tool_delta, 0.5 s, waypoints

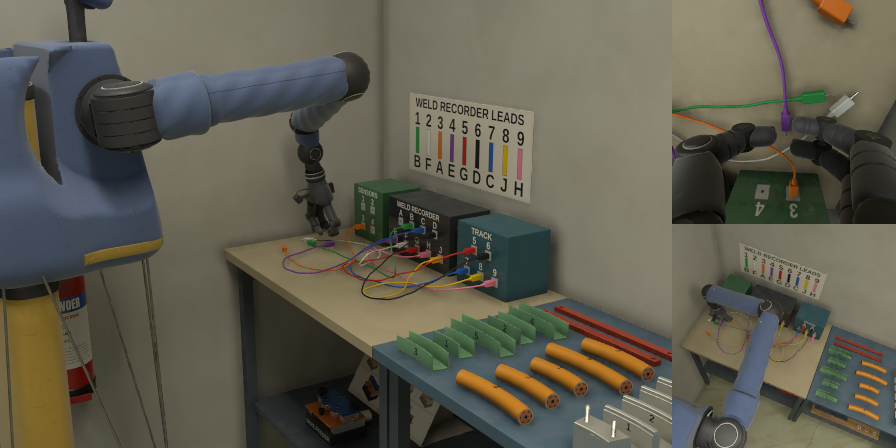R -37 698 2459, 18 98 8, -48 1 88, 16, tips 0 -20 156, 15 18 158, -15 18 159. Base. Camera 739, 0 26 97, 100 2 0

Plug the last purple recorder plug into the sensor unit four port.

R508502535500499503507t500497503i500504502m500503502 B500500500
